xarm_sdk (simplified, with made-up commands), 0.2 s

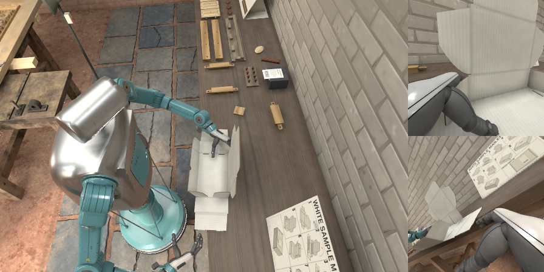R 306 -286 833, 8 99 -13, 100 -8 0, 96, tips 15 -12 123, 21 106 124, 4 106 125. L 501 99 857, -2 -73 -68, -98 14 -12, 87, tips 20 4 124, 21 -97 125, 4 -97 125. Base. Camera 443 -566 2058, -2 55 -83, 100 -5 -6
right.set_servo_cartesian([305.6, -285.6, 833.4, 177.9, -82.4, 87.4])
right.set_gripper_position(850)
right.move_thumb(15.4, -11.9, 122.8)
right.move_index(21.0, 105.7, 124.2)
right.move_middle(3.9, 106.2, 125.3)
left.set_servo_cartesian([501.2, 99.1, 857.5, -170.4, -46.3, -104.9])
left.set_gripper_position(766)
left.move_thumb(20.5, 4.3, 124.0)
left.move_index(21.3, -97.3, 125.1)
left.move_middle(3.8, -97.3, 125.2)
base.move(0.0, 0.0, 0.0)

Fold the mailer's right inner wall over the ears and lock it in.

right.set_servo_cartesian([311.6, -257.6, 818.0, 181.6, -86.6, 81.3])
right.move_thumb(15.4, -12.7, 122.8)
right.move_index(21.1, 106.2, 124.4)
right.move_middle(3.9, 106.4, 125.2)
left.set_servo_cartesian([500.3, 99.6, 839.6, -167.7, -44.5, -107.0])
left.set_gripper_position(635)
left.move_thumb(-9.3, -7.5, 121.0)
left.move_index(21.4, -97.2, 125.0)
left.move_middle(3.8, -96.9, 125.2)
base.move(0.1, 0.0, 0.0)
